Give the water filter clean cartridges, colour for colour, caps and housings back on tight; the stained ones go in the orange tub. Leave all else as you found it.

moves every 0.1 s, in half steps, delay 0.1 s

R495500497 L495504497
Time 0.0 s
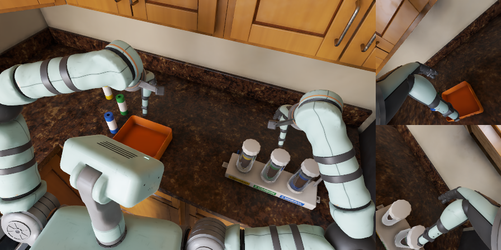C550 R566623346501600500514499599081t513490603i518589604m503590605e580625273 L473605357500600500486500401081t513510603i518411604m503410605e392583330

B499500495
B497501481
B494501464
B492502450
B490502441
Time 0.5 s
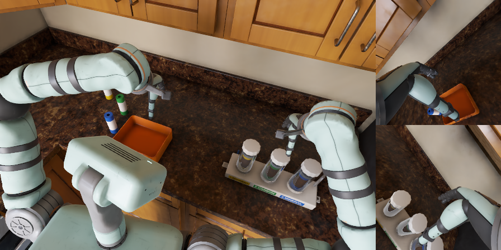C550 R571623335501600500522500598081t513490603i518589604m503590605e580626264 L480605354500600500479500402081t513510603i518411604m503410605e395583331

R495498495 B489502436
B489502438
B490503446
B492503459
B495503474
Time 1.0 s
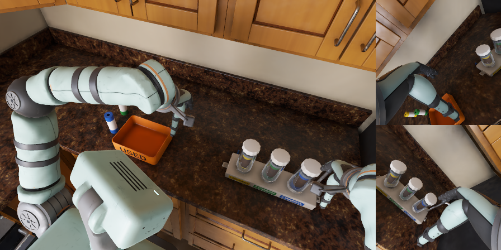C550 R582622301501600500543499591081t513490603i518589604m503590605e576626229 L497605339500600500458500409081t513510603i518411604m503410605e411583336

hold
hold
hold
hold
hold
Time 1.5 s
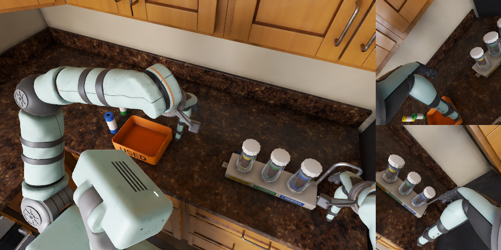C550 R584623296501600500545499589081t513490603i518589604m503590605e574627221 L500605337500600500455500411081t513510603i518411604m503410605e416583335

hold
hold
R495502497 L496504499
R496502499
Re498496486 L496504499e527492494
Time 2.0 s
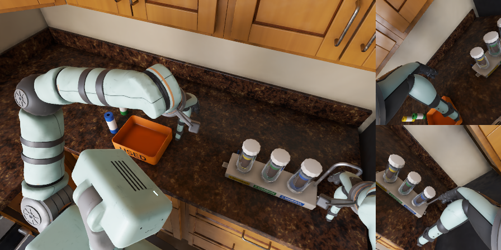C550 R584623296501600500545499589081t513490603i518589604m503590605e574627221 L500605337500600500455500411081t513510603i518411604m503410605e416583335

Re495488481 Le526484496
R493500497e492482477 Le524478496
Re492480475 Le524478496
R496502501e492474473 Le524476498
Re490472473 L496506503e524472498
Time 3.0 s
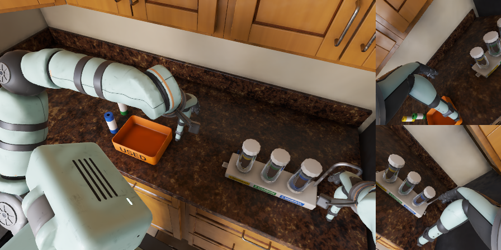C550 R584623296501600500545499589081t513490603i518589604m503590605e570613211 L500606337500600501455500411081t513510603i518411604m503410605e413570337

R495500497e491464479 Le530472495
Re493468481 L496502499e530474495
R494500499e494472487 Le532478495
Re496476488 Le529482494
R494498501e497482492 L496500501e529486494
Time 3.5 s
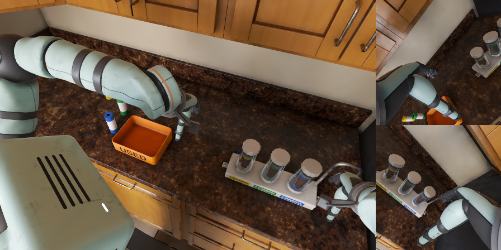C550 R584623296501600500545500589081t513490603i518589604m503590605e568603206 L500606336500600500455500411081t513510603i518411604m503410605e413562338

Re497488494 Le529490494
L494500499
hold
L496500499
hold
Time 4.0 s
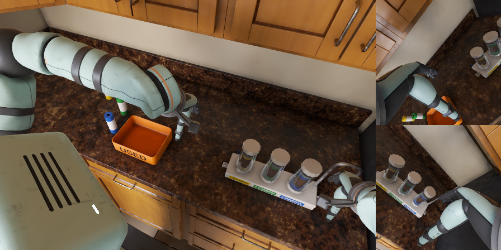C550 R584623296501600500545500589081t513490603i518589604m503590605e568599205 L500606337500600500455500411081t513510603i518411604m503410605e413559338

hold
R484500517500510500500t500501501i500499501m500498500 L484506513t500499500i500501500m500502500
R473502538500522500500t500505501i500495501m500495500 L470514529500498500500t500493501i500507501m500507500
R459502563500540500500t500504501 L453524550500496500500t500489501i500512501m500512500
R448504583500558500500t500507501i500496500m500495500 L439532566500494500500t500492501i500512501m500512500
R441508594500570500500i500500499m500495500 L429536578500492500500t500494500i500505500m500505500
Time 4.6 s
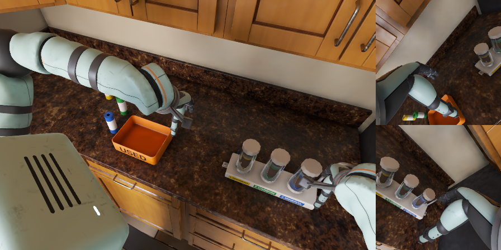C550 R580624304501600500560500580079t513493604i518583606m503586605e569593213 L495608342500600501456500410075t513505604i518418605m503417605e407561341

R440510596500580500500i500502499m500495500 L424540584500492500500t500495500i500503500m500504500
R443514592502584500500i500503498m500497500 L422542587500490500500t500498500i500499500m500501500
R445518589502584498500i500503498e439436655 L422542587500490500500t500493501i500505500m500504500
R444524587502584498500i500503498 L422542585500490500500t500498500i500501500m500502500
R444530587504582497500t500505501i500504499m500498500 L422542585500488500500t500492500i500504500m500502500
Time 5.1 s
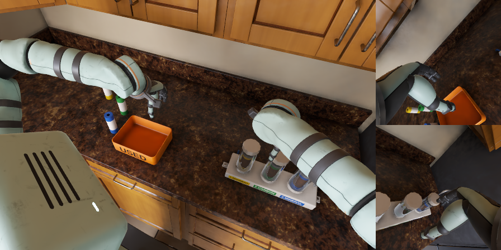C550 R564628332500600498599500510069t513498605i517579607m503580605e554568264 L473620368500600500465500406058t513496605i518426606m504425605e384574352

R450544580504572499500t500500499i500506498m500499500 L422542587502488500500t500501500i500499500m500499500
R456556567502562500500t500499500i500503498 L422542587502488500500t500502500m500499500
R470564543502550500500m500501500 L424542584500488500500
R483566521502538500500t500499500i500502499 L424542584500488500500
R493558505502522500500e493536533 L424540584502488500500
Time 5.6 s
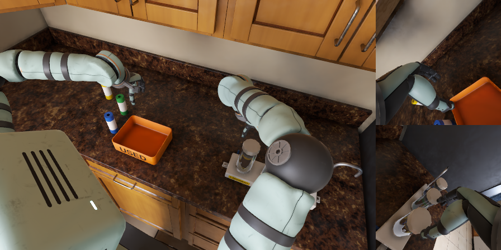C550 R554640349500600499589500455069t513498605i517580607m503579605e537573290 L454631390500600500474500403057t513495605i518426606m504425605e371584353

R496544499502510500500i501503498e501524518 L424542584502488502500
R496524499t500503500i501506498m500499500e509516507 L422542585500488500500
Rt500514501i500499500m500495500 L422542587500488500500
R496502499t501524500i500491501m500492500 L422544587502488500500
Rt500497499i500503498m500501500 L422544587502490500500
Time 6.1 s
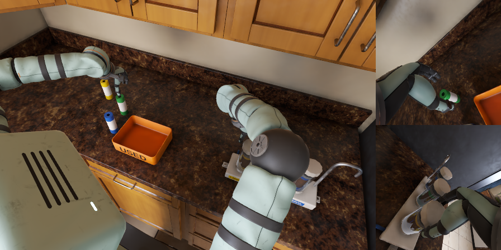C550 R553650350500600500584500445065t513502605i518579607m503579605e534577295 L434642413500600499485499401058t513496605i518425606m504425605e362593353

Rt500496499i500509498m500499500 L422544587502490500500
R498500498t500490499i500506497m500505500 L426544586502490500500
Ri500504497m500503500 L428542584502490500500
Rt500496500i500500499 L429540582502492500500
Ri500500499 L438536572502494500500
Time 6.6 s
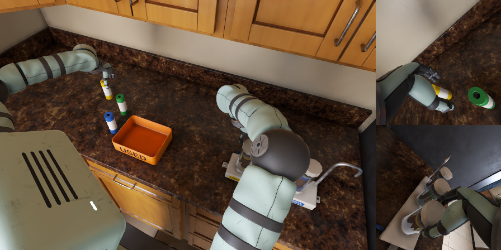C550 R553650350500600500584500445069t513499605i518581605m503579605e534577295 L411655440500600500496500400058t513496605i518425606m504425605e364603357

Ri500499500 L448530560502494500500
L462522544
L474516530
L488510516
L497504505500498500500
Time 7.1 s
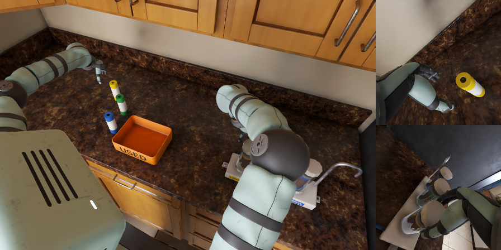C550 R553650350500600500584500445069t513498605i518580605m503580605e534577295 L400661452500600500499500400058t513496605i518425606m504425605e369609361

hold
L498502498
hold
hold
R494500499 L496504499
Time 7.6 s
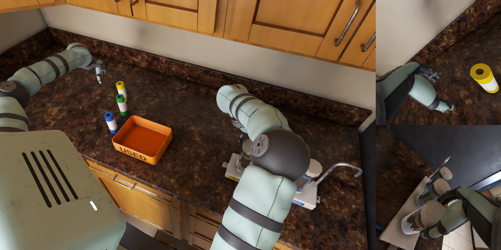C550 R553650350500600500584500445069t513498605i518580605m503580605e534577295 L400661453500600500500500400058t513496605i518425606m504425605e370610361

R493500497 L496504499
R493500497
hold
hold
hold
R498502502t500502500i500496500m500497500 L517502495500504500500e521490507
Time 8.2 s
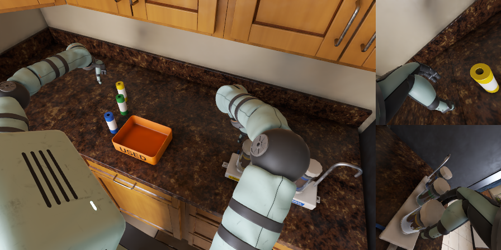C550 R553650350500600500584500445069t513498605i518580605m503580605e534577294 L399661453500600500500500400058t513496605i518425606m504425605e369610361

R501502504500498500500t500508500i500490500m500492500 L541502490500508498500e526488508
R500502502500496500500t500511500i500488500m500488500 L562502484500512498500
R498500500500496500500t500510500i500494500m500495500 L572502483502514500500
R496500499500494498500t500504500i500499500 L562500484502512500500
R496500499500488498500t500505500i500495500m500498499 L545500489500510498500
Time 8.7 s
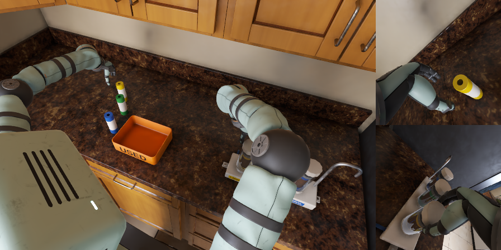C550 R554651350500600500585500447053t513506605i518571605m503572605e535577295 L412661450500600500492500400058t513496605i518425606m504425605e373608362

R496500501500476500500t500518498i500487499m500493499 L523502494
R496500501500458500500t501531494i500478497m500488498 L506504497
R496500499500424500500t500533493i500477496m501488498 L498502498500500500500
R496500499500396500500t498534491i500475495m501486497 L496502499
R496502501500384502500t496534492
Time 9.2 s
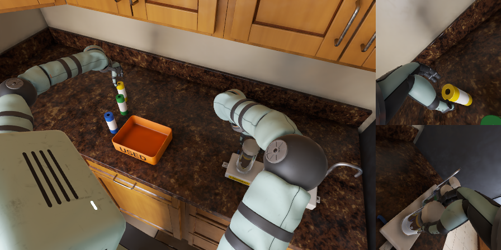C550 R553650350500600500598500481049t518508605i517570605m502570605e541575289 L419661449500600500487500401058t513496605i518425606m504425605e375608363

R496502501500382502500t495531493i500478496m501488498
R496502499500382502500t497528494i500481497m501490498
R495502497500382500500t497523496i500485498m501491499e585556406
R497502496500384500500t498519498i500488499m501493499
R497502496500388502500t498514498i499491499m501495499
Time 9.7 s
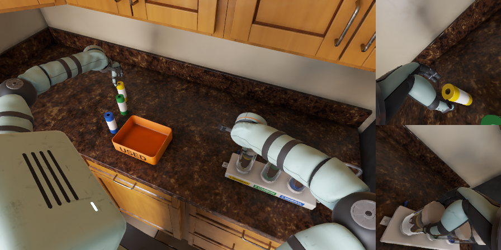C550 R552650351500600499561500579050t513507605i518569605m503570605e564583267 L419661449500600500487500401058t513496605i518425606m504425605e375608363

R499502496500390502500t498513499i499492499
R500502498500392502500t499515498i499491499m500494499e537584478
R502502498500390502500t499521497i499487498m500492499
R502502498498386502500t500532494i499482497m500490498
R500502500498382502500t499533493i499479496m500488498
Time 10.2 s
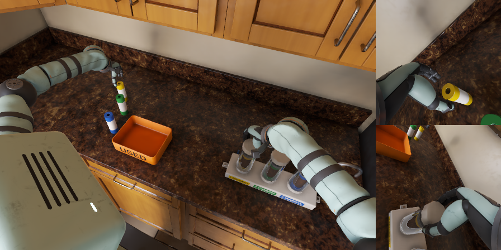C550 R552650350502600500461501592050t514507604i518569605m504570605e574600259 L419661449500600500487500401058t513496605i518425606m504425605e375609363

R500500500499384504500t498532493e482568580
R500502500501416504500t497530494i499480497m500489498
R498502502500464502500t497527495i499481497
Rt496524496i499483498m500490499
Rt495521497i499485498m500491499
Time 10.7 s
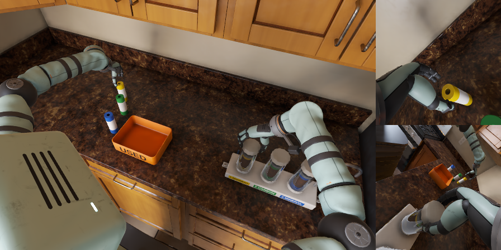C550 R553650349501600501406500534049t515508605i518569605m504570605e571612272 L419661449500600500487500401058t513496605i518425606m504425605e375608363

Rt496517498i499488499m500493499 L498504500
R496502501498502500500t498508500i499494500m500496500 L498518500
R496504501498504500500t501500500i499500500m500500499e502520498 L498534502
R498504500498506500500t500499500i500501500m500501500e502522500 L498542502
R498504498498506502500t500499500i500502500m500502500e502516500 L496540501
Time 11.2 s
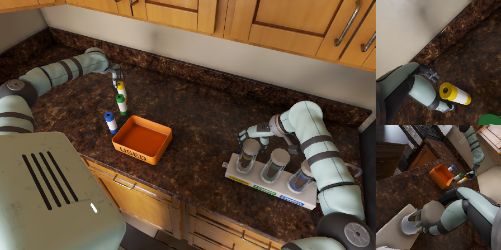C550 R553650349501600501406500535052t515506605i518570605m504571606e571613272 L419664449500600500487500401058t513496605i518425606m504425605e375610363

R496502499498518502500t499498500i500502500m500502500 L496526499
R496504499498536500500t499496500i500503500m500504500 L498512498
R496502499500562500500t498494500i500506500m500506500
R496500499500588500500t498496500i499505500m499504500
R495500497500600500500t498498500i499502500
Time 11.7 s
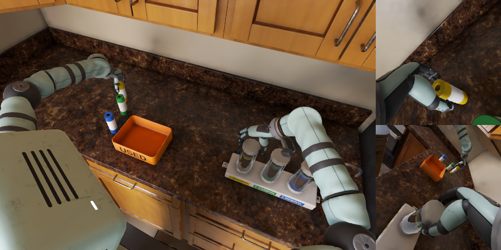C550 R553650350501600500420500560060t515502605i519575605m504576606e574613266 L419670449500600500487500401058t513496605i518425606m504425605e376612363

R494500499500602500500t499501500
R494502501500604500500
R494502503500604500500
R494500501500604500500
R496500501500604498500
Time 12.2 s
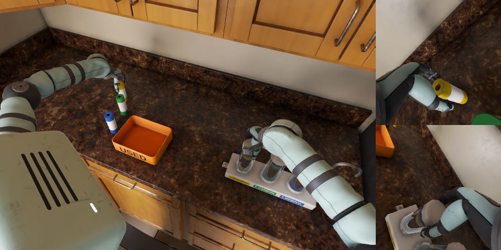C550 R553650350500600499504501600064t513501605i518577605m503578605e575602258 L419670449500600500487500401058t513496605i518425606m504425605e376612363

R498500500500604498500
R498500500500606498500e463464562
R498500500500606498500
R496500501500604498500e440452570
R496498501498604498500
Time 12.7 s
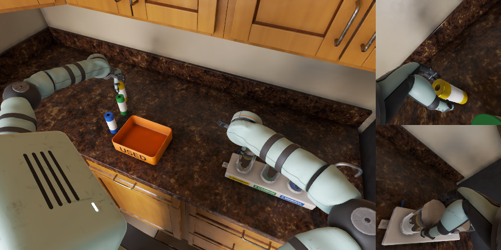C550 R553651350499600500586500551064t513501605i518577605m503578605e565592273 L419670449500600500487500401058t513496605i518425606m504425605e375612364

R498498498498606498500
R495500497498604498500e425480566
R495502497496602499500e391464567
R496498499500574500500e407470551
R495490505504530497500
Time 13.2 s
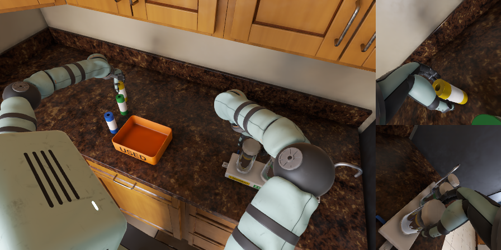C550 R554651350500600499587500451064t513501605i518577605m503578605e535578294 L419670449500600500487500401058t513496605i518425606m504425605e375612363

hold
R497500496
hold
hold
R494502501500498500500t500503500i500497500m500496500 Lt500498500i500503500m500504500
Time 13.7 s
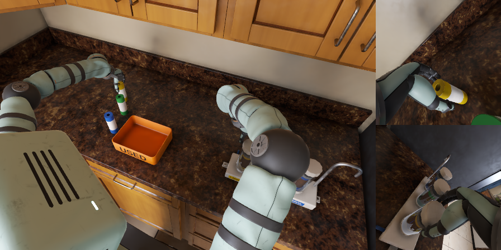C550 R554650350500600500584500445064t513501605i518577605m503578605e534577295 L419670449500600500487500401058t513496605i518425606m504425605e375612363

R494502501500496500500t500504500i500496500m500495500 Lt500497500i500504500m500505500
R494500499500494500500i500496500 Li500504500m500505500
R496500499500490500500t499504500i500495500m500495500 Lt500497500i500504500m500505500
R496500499500476500500t499504500 Lt500497500i500504500m500505500
R496500499500456500500i500501500 Li500505500m500505500
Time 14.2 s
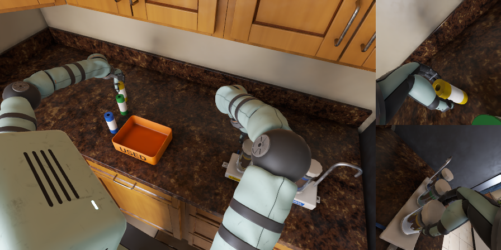C550 R553650350500600500588500452055t513505605i518573605m503572606e536576293 L419670449500600500487500401050t513493605i518430606m504431605e375612363

R496500499500424500500i500498500 Lt500497500i500505500m500505500
R496502501498396500500t501513499i500491500m501495499 Lt500497500i500505500m500505500
R496502501500386502500t501523497i500484498m501492498 Lt500496500i500505500m500505500
R496500499500384502500t501526496i500483498m501490498 Lt500496500i500506500m500505500
R496500499500382502500t501526495i499482497m501489498 Lt500496500i500506500m500505500
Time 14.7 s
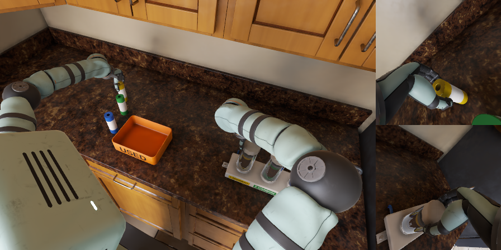C550 R553650350500600499597500524051t513508605i518571605m503571605e550576280 L419670449500600500487500401039t513489605i518437606m504438605e375612363

R494500499500382500500t501524496i499483498 Lt500495500i500506500m500505500
R494500499500384500500t501521497i499486499m500491499 Lt500495500i500506500m500505500
R496500499500386502500t501517498i499488499m500493499 Lt500499500i500501500m500505500
R496500499500390502500t501513499i500491500m501494500 Lt500494499i500504499m500501499
R496500499500392502500t501509500i500493500m501495500e535578476 Lt501484497i500510497m500504498
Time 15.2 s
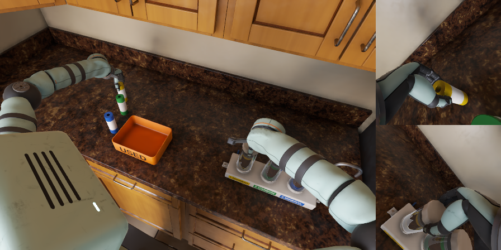C550 R553650350501600499522501598050t512508605i518571605m502571605e569589260 L419670449500600500487500401030t513486605i518443606m504444606e375612363

R496502499500390502500 L498490500t502474493i499516495m500506497
R495502497500386502500t501514499i499491500m501494499 L500474498t502473492i499517494m500508497
R495500497500382502500t501521497i499487499m501492499 L515462490500504500500t502473492i499518494m500510497
R494500499500382502500t501527495i499483498m501490498e481566578 L535458478500508500500
R494500499502416502500 L561458464500512500500e527468504
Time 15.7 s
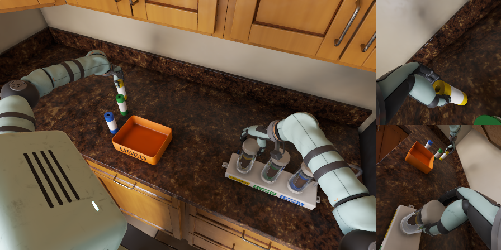C550 R553650350501600499426501567051t514507605i518571606m503570606e573606264 L421665448500600500486500401026t513483604i518444605m503444605e375610363

R493502497502464500500t500525496i500484498 L584460451498516500500m501510496e537466504
Rt499522496i500487498m501492498e497514509 L594464441498520500500e541470506
Rt499519498i499489499m501494499 L600470436500522498500e546478507
Rt499516498i499491499 L599478432500522498500e550484509
R496500499t501513499i499493499m500495499 L597480431500524498500e554482508
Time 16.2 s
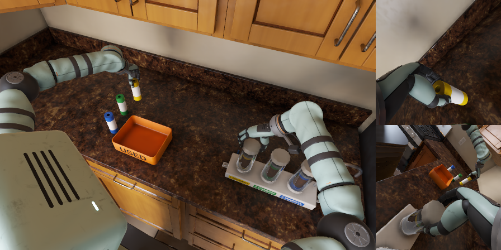C550 R553650350500600501406500535050t512507604i518570605m503570605e571613272 L444654435500600500471500404026t513483605i518445605m503444605e379602363

Rt501511499i500494499m500496499 L594484425500524500500e555482506
Ri499494500 L593486421500526500500e559482505
Rt500510500i499495500 L588492416498526498500
L586494414498526498500
Rt501512500i499493500 L582498411500528500500
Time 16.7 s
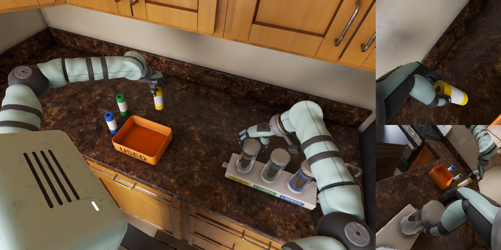C550 R553650350500600500406500535051t513506604i518571605m503570605e571612272 L472650414500600500449500414026t513483605i518445605m503444605e389597364

Rt501516498i500491499m501494499 L579498407500528498500
Rt502521498i500488499m501493499 L574502402500526498500
Rt502522497i499487499m501492499 L570506398498524500500
Rt501519498i499489499m501493499 L565512397498524500500e576490493
Rt501517498i499490499 L561516396500524498500
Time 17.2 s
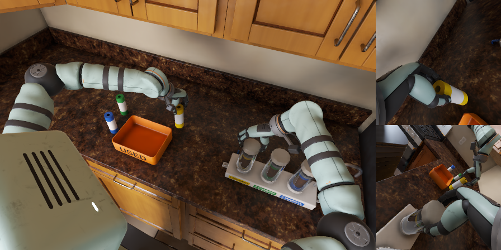C550 R553650350500600500406500535051t513507604i518570605m503570605e571612272 L494650388500600500429500429026t513483605i518445605m503444605e401596364

Rt501516499i499491499m500494499 L557524398500522498500
Rt501515499 L552532401500520500500
Ri499492499 L541542413500516500500
Rt501515499m501495499 L530550431498514498500
Rt501514499 L517550455498510498500
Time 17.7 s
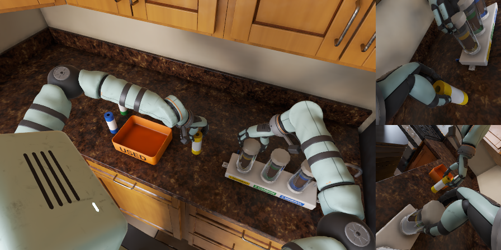C550 R553650350500600500406500535051t513507604i518570605m503570605e571612272 L511659360500600500416500445026t513483605i518445605m503444605e418598362

L507542477500506498500
L498528490
L495512497500502500500
hold
hold
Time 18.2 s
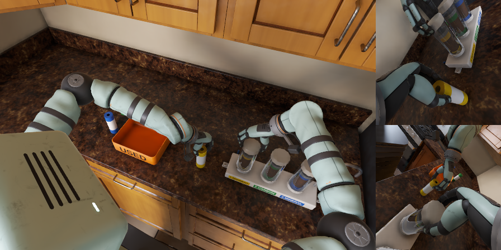C550 R553650350500600500406500535051t513507604i518570605m503570605e571612272 L514666355500600500414500449026t513483605i518445605m503444605e421602362

hold
Lt503473491
hold
hold
R496500499500504500500t501509500i500495500m500497500 L498508502
R496500499498514500500t500502500i500499500m500499500e505514493 L501516504498500502500
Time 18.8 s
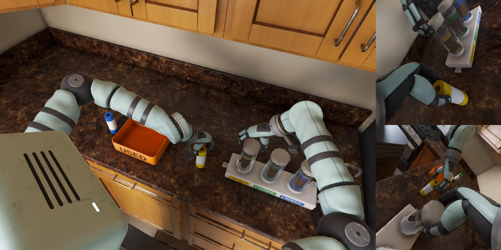C550 R553650350500600500406500535051t513507604i518570605m503570605e571612272 L514666355500600500414500449026t513483604i518445606m503444605e420602362

R496500499498532500500t500499500i500501500m500501500 L498516502
R496502499500552500500t500499500i500501500m500501500 L498514498
R496502499500580498500t500498500i500502500m500502500 L495510497
R496500499500604498500t500498500i500503500m500503500 L495508497
R496500499500614498500t501496500i499506500m500506500 L496504499
